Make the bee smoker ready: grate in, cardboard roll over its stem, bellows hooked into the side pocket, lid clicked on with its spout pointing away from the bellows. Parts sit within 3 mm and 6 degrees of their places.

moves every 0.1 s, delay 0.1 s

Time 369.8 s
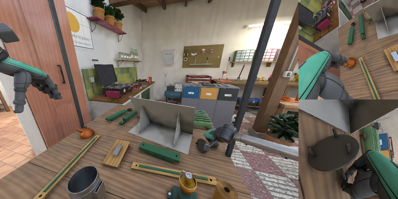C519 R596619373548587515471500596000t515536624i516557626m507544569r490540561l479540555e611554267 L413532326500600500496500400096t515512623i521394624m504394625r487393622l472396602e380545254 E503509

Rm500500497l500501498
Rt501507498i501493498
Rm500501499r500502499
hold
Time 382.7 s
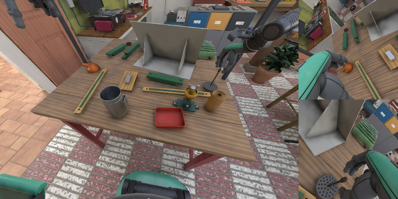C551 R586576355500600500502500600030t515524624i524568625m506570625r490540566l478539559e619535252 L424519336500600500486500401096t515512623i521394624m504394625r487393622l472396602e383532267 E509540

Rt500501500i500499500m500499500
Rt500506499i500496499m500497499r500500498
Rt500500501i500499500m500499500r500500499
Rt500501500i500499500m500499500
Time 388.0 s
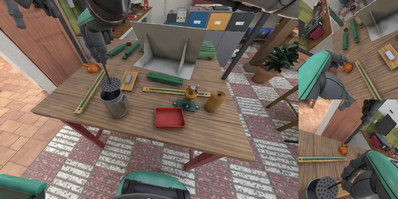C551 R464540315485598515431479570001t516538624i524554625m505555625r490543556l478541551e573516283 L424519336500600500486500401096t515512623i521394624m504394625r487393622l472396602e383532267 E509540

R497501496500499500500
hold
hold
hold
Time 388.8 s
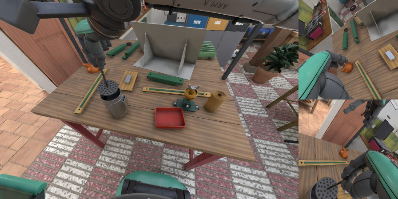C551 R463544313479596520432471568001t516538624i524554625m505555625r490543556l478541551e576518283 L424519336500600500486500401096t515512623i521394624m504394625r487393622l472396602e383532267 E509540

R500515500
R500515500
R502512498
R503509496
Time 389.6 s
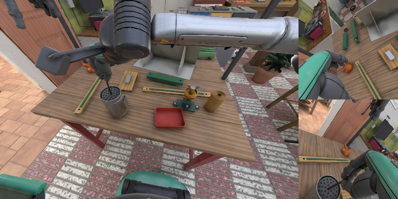C551 R464555312479596519432472568001t516538624i524554625m505555625r490543556l478541551e576523284 L424519336500600500486500401096t515512623i521394624m504394625r487393622l472396602e383532267 E509540

R493524508493500493500
R492528509492500492500
R491531508492500493500
R492530507493500494500
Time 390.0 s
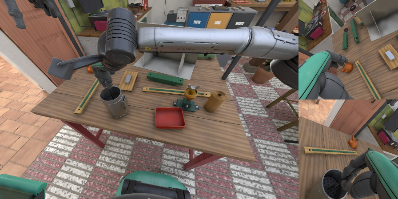C551 R461567315490599509430487570001t516538624i524554625m505555625r490543556l478541551e569526286 L424519336500600500486500401096t515512623i521394624m504394625r487393622l472396602e383532267 E509540

R495527504496500496500
R498521502499500498500
R500515500
R501510500
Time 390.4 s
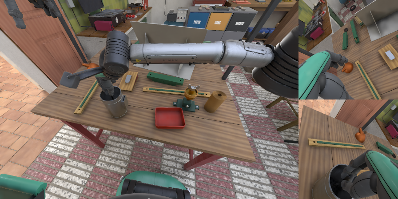C551 R460576317494600505429492570001t516538624i524554625m505555625r490543556l478541551e566529287 L424519336500600500486500401096t515512623i521394624m504394625r487393622l472396602e383532267 E509540

R501506499
hold
hold
hold
R500498500t500507498i499497499m501499499r500500501
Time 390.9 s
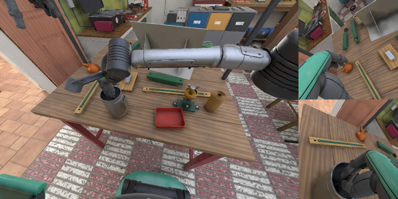C551 R460578317493600505430492570001t516538624i524554625m505555625r490543556l478541551e566530287 L424519336500600500486500401096t515512623i521394624m504394625r487393622l472396602e383532267 E509540

R500495500t499487503i502516503m501514503r500500503l500499501
R500485500t499466502i503533502m501535502r500498507l501498505
R500475500t500458500i500539499m500538500r500497508l501498508
R503463499500502500500i498526498m500524498r500498506
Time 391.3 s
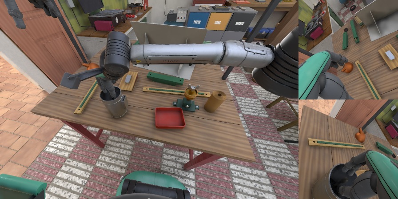C551 R460572317493600505430492571061t515510626i526585628m507587627r490541562l479539556e566527287 L424519336500600500486500401096t515512623i521394624m504394625r487393622l472396602e383532267 E509540

R508455496500504500500t500483498i497514498m500512498r500499503
R518452493499508500500t500495499r500500502
R528454490499511499500
R537459488499514499500
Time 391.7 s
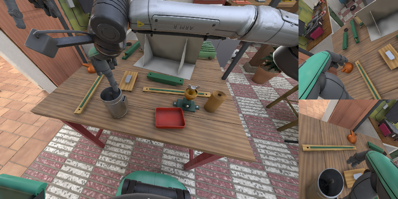C551 R467553314494600505437492578089t515494624i523599626m507599626r490540566l479539559e570518284 L424519336500600500486500401096t515512623i521394624m504394625r487393622l472396602e383532267 E509540

R543465487499515499500
R548473487499516499500
R552479487499516499500
R554486488499516499500
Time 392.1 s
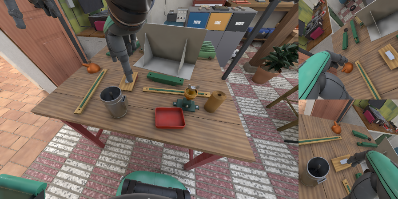C551 R486541309496600506456493590089t515495624i523599626m507599625r490540566l479539559e584511277 L424519336500600500486500401096t515512623i521394624m504394625r487393622l472396602e383532267 E509540

R556491490498516499500
R557495492498516499500
R557499494498516499500
R557504497498516499500e536505471
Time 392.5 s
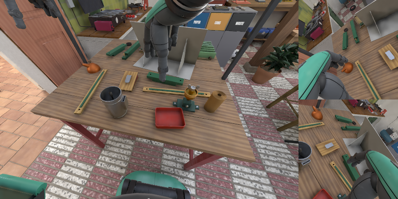C551 R510538306497600505478495597089t515495624i523599626m507599625r490540566l479539559e600511268 L424519336500600500486500401096t515512623i521394624m504394625r487393622l472396602e383532267 E509540

R557508499499516499500
R556513502499516499500
R555516504498516499500
R553521506498516499500
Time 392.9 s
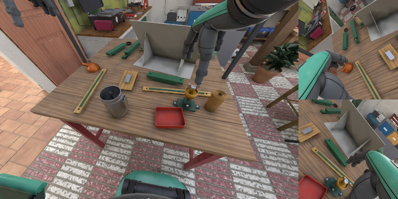C551 R533543306499600503501497600089t515495624i523599626m507599625r490540566l479539559e614516255 L424518335500600500486500401096t515512623i521394624m504394625r487393622l472396602e383532267 E509540

R551524509499516499500
R549528512499516499500
R546530514499516499500e514515478
R543533515499516499500e510512482
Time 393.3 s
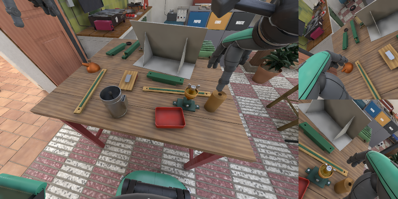C551 R554554311500600502524498597089t515495624i523599626m507599625r490540566l479539559e622524244 L424519335500600500486500401096t515512623i521394624m504394625r487393622l472396602e383532267 E509540

R540535516499515500500
R536538516499515500500
R532537516499514500500
R524529513500511499500
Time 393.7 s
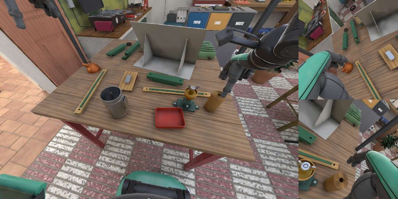C551 R570570318500600500544500590089t515495624i523599626m507599625r490540566l479539559e624530240 L424519336500600500486500401096t515512623i521394624m504394625r487393622l472396602e383532267 E509540

R515520509500508499500
R507510504
hold
hold
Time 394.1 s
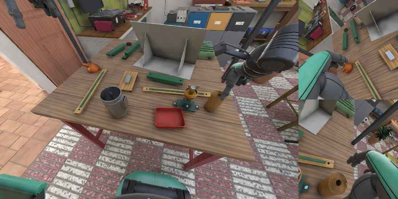C551 R574576321500600500551500586089t515495624i523599626m507599625r490540566l479539559e624532240 L424519336500600500486500401096t515512623i521394624m504394625r487393622l472396602e383532267 E509540

hold
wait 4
R499505500t500506500i500496500m500495500
R499511500500500501500i500490500m500490500
R500514500t500505500m500495500
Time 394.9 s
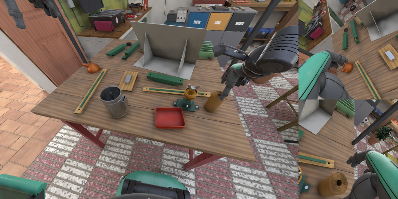C551 R573578321500600500550500586079t515499624i523594626m507594625r490540566l479539559e624532241 L424519336500600500486500401096t515512623i521394624m504394625r487393622l472396602e383532267 E509540

R500514499t500505500i500498499m500495500
R500513499t500502500i500502500m500499500
R500510499t500507500i500499500m500496499r500500499l500500499
R500506500t500502500i500498500m500499500r500500499l500500501
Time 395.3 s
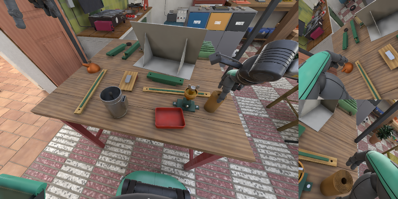C551 R573583321499600500551500586071t515504624i523591626m507589625r490540566l479539559e625534240 L424519336500600500486500401096t515512623i521394624m504394625r487393622l472396602e383532267 E509540

Rt500507500i500495500m500497500r500500499l500500499
Rt500499500i500499500m500501500r500500501l500500501
Rm500501500
Rt500502500i500498500m500497500
Rt500505500i500496500m500495500
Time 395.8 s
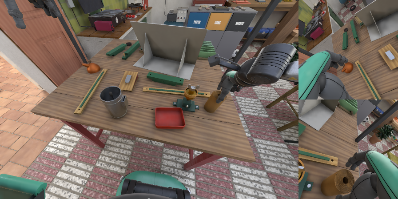C551 R573584321499600500551500586067t515506624i523588626m507589625r490540566l479539560e625534240 L424519336500600500486500401096t515512623i521394624m504394625r487393622l472396602e383532267 E509540

Rm500495500
Rt500504500i500496500m500495500
Rt500504500i500496500m500495500
Rt500504500i500496500m500495500
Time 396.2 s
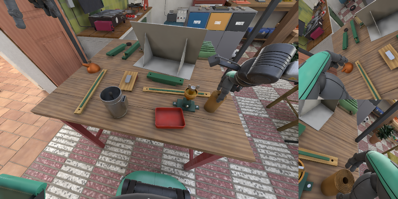C551 R573584321499600500550500586055t515512624i523583626m506582625r490540566l479539560e625534240 L424519336500600500486500401096t515512623i521394624m504394625r487393622l472396602e383532267 E509540

Rt500504500i500495500m500495500
Rt500499500i500495500m500495500
Ri500495500m500501500
Rt500503500i500499500m500499500
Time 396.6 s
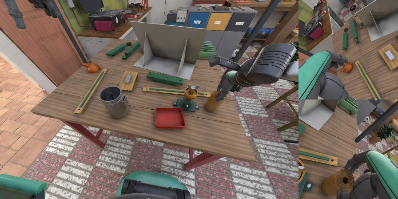C551 R573584321500600500550500586050t515512625i523578626m506577625r490540566l479539560e625534240 L424519336500600500486500401096t515512623i521394624m504394625r487393622l472396602e383532267 E509540

Rt500509499i500499499m500497499r500500498l500500498
Rt500513499i500497500m500495499r500500497l501500497
R500498499t501512499i500495500m500494499r500500497
R500489499t501512498i500494499m500493498r500500497l501501497
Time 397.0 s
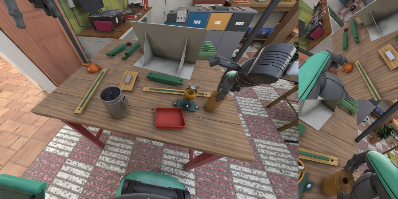C551 R573584321499600500550500586048t515515624i524578626m506578625r490540564l479539558e625534240 L424519336500600500486500401096t515512623i521394624m504394625r487393622l472396602e383532267 E509540

R503479500i499493499r500500497
R515474498500497500500t501512499m500493499r500500497l500500498
R528475495500495500500r500500497l500500498
R529480495500495500500
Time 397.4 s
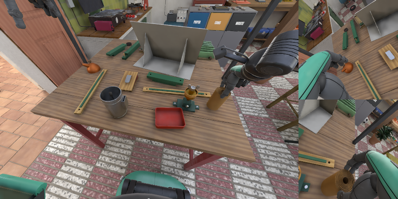C551 R578575320500600500548500588047t516515624i523577625m507577625r490540561l479540555e627533234 L424519336500600500486500401096t515512623i521394624m504394625r487393622l472396602e384532267 E509540

R523486496500496500500r500501497l500501498
R512493498500497500500
hold
Rr499501499l500501498
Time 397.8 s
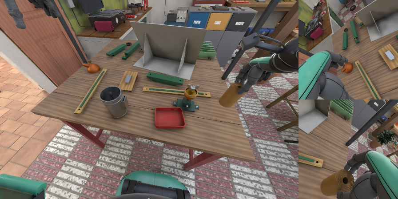C551 R585570319499600500543500590047t516515625i523577625m507576626r490541558l479541552e628533229 L424519336500600500486500401096t515512623i521394624m504394625r487393622l472396602e383532267 E509540

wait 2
Rr500501499
hold
R500500500
hold
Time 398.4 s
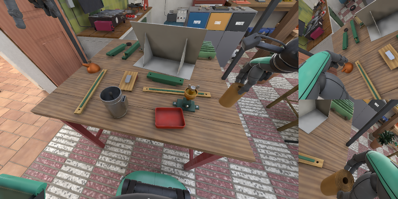C551 R585571319499600500543500590047t516515625i523577625m507576626r490542556l478542551e628533229 L424519336500600500486500401096t515512623i521394624m504394625r487393622l472396602e383532267 E509540

hold
B500501499
B499505496
B498510492
B497516488
B496521484
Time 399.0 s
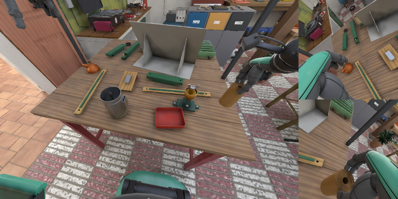C551 R585571319499600500543500590047t516515625i523577625m507576626r490542556l478542551e626533228 L424519336500600500486500401096t515512623i521394624m504394625r487393622l472396602e382532268 E509540

B495527480
B494531476
B493536472
B493540469
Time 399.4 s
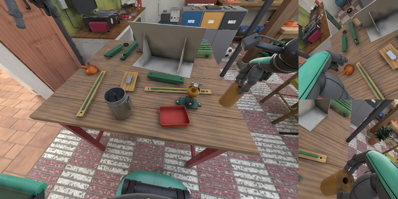C551 R585571319499600500543500590047t516515625i523577625m507576626r490542556l478542551e626533227 L424519336500600500486500401096t515512623i521394624m504394625r487393622l472396602e382532268 E509540

B492544466
B492547464
B491551461
B491554459
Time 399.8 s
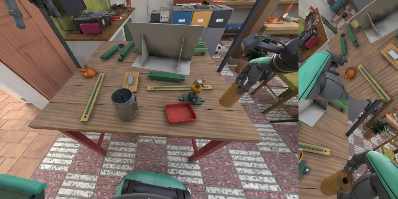C551 R585571319499600500543500590047t516515625i523577625m507576626r490542556l478542551e625533227 L424519336500600500486500401096t515512623i521394624m504394625r487393622l472396602e381532269 E509540

B491556457
B491557456
B490558455
B490559454
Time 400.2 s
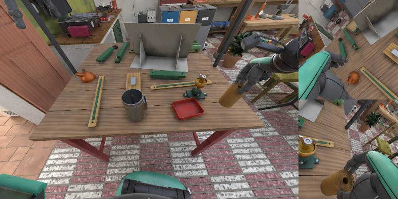C551 R585571319499600500543500590047t516515625i523577625m507576626r490542556l478542551e625533226 L424519336500600500486500401096t515512623i521394624m504394625r487393622l472396602e381532269 E509540

B490560454
B491559455
B491558456
B491556457
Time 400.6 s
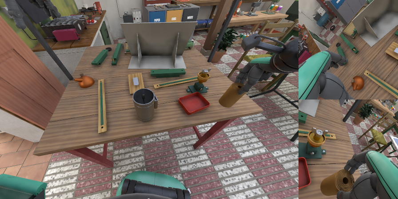C551 R585570319500600500543500590047t516515625i523577625m507576626r490542556l478542551e625533227 L424519336500600500486500401096t515512623i521394624m504394625r487393622l472396602e382532269 E509540

B491555458
B491552459
B491549462
R501500500 B492546465
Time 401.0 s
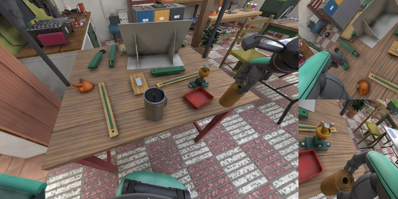C551 R585570319500600500543500590047t516515625i523577625m507576626r490542556l478542551e626533227 L424519336500600500486500401096t515512623i521394624m504394625r487393622l472396602e382532269 E509540

B493542468
B493538470
B494533474
B495529478
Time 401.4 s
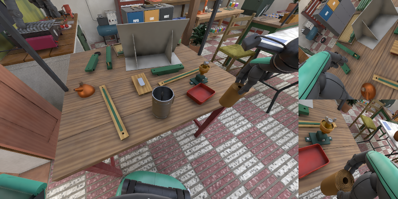C551 R586571319500600500543500590047t516515625i523577625m507576626r490542556l478542551e627533227 L424519336500600500486500401096t515512623i521394624m504394625r487393622l472396602e383532268 E509540

B495524482
B496518486
B497513490
B499507494
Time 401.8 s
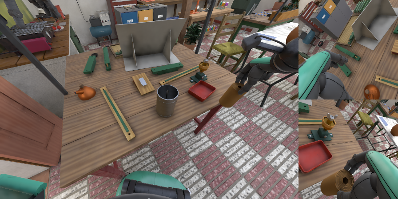C551 R586570319500600500543500590047t516515625i523577625m507576626r490542556l478542551e628533228 L424519336500600500486500401096t515512623i521394624m504394625r487393622l472396602e384532268 E509540

hold
hold
hold
hold
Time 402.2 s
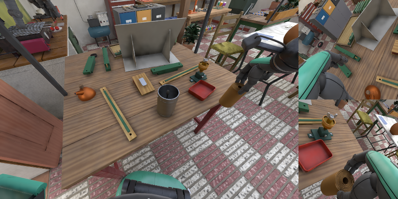C551 R585571319499600500543500590047t516515625i523577625m507576626r490542556l478542551e628533229 L424519336500600500486500401096t515512623i521394624m504394625r487393622l472396602e383532267 E509540

hold
hold
hold
hold
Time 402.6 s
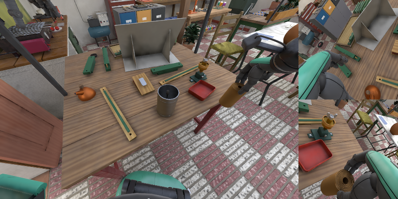C551 R586571319500600500543500590047t516515625i523577625m507576626r490542556l478542551e628533229 L424519336500600500486500401096t515512623i521394624m504394625r487393622l472396602e383532267 E509540

R496493500500498500500 L505507504500503499500
R490486500500496500500 L511516509500506497500
R483478500500494500500 L518527516499509496500
R478474500500492500500 L523533521499512495500
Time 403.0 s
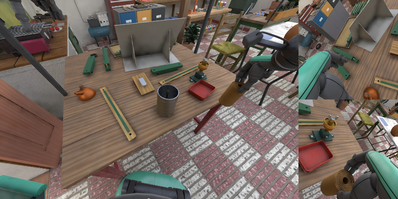C551 R583567319499600500540500592047t516515625i523577625m507576626r490542556l478542551e627531231 L427523338502600500481500402096t515512623i521394624m504394625r487393622l472396602e383534267 E509540

R474471500500490499500 L528537523498514494500
R469471500499489500500 L530537523498514493500
R466472500499489500500 L532537523498514493500
R463475500500489500500 L532537523498515494500
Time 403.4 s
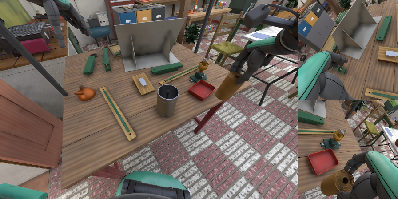C551 R571555319500600499526501596047t516515625i523577625m507576626r490542556l478542551e625527238 L439539348510599495461499408096t515512623i521394624m504394625r487393622l472396602e386540272 E509540

R461479500500489500500 L533536523498515494500
R460482500500490500500e487486525 L534535523497514494500
R459486500500490500500e485485524 L535535522497514494500
R458489500500489500500 L536536520497514494500
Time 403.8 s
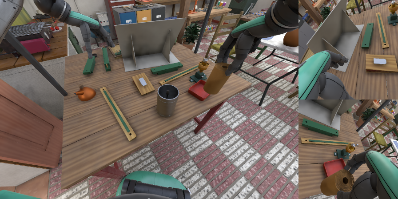C551 R555547318501600500511500599047t516515625i523577625m507576626r490542556l478542551e619522249 L453554357517598487442499418096t515512623i521394624m504394625r487393622l472396602e395547281 E509540

R457493499500489500500 L535536519496514495500
R456496499500489500500 L535537518496514495500
R456498500500489500500 L535538517496514496500
R457501500500489500500 L533540516496514496500
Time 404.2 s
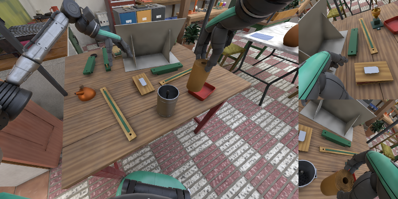C551 R536544318502600499495501600047t516515625i523577625m507576626r490542556l478542551e611518260 L468570365521595477426500432096t515512623i521394624m504394625r487393622l472396602e409553291 E509540

R460503499500490500500 L531540513496514496500
R466504499500492500500 L527538511496512497500
R474503499500494500500 L520530508497509498500
R482503499501496501500 L513520505498507498500
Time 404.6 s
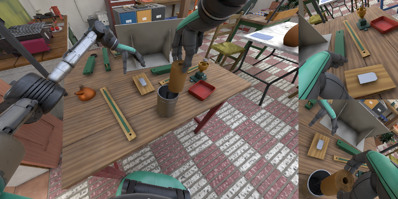C551 R521546318503600499482501598047t516515625i523577625m507576626r490542556l478542551e603517267 L481586370520592467415500448096t515512623i521394624m504394625r487393622l472396602e426555298 E509540

R491501500501498501500 L506510502
hold
hold
hold
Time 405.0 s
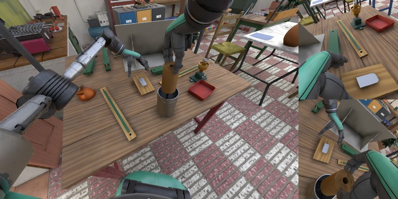C551 R517546318502600500479500598047t516515625i523577625m507576626r490542556l478542551e602517269 L483590371520591465412501452096t515512623i521394624m504394625r487393622l472396602e430555299 E509540

hold
hold
R501506500499500500500e503500498 L500509500500500501500
R502513501 L501518500
